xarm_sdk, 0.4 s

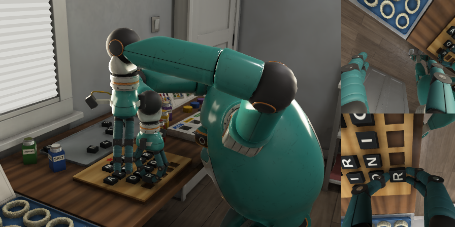R 329 129 52, -1 1 -100, -86 51 1, 31, tips 0 -25 145, 12 23 146, -12 23 146. L 372 402 258, 0 0 -100, 0 -100 0, 126, tips 0 75 145, 12 -74 147, -12 -74 147. Base. Camera 293 1153 606, -2 -95 -32, -100 2 2
right.set_servo_cartesian([329.1, 128.8, 52.5, 179.6, 0.1, -120.5])
right.set_gripper_position(211)
right.move_thumb(0.0, -25.3, 145.2)
right.move_index(11.5, 23.1, 146.1)
right.move_middle(-11.5, 23.1, 146.2)
left.set_servo_cartesian([371.9, 402.4, 257.5, 180.0, 0.0, 0.0])
left.set_gripper_position(850)
left.move_thumb(0.0, 75.1, 145.4)
left.move_index(11.5, -74.1, 146.5)
left.move_middle(-11.5, -74.1, 146.5)
base.move(0.0, 0.0, 0.0)

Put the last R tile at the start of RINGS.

right.set_servo_cartesian([331.4, 132.0, 48.8, 179.5, 0.3, -120.4])
right.set_gripper_position(112)
right.move_thumb(0.0, -15.5, 142.4)
right.move_index(11.5, 15.2, 144.1)
right.move_middle(-11.5, 15.2, 144.3)
left.set_servo_cartesian([371.8, 402.5, 257.6, 179.9, 0.0, 0.0])
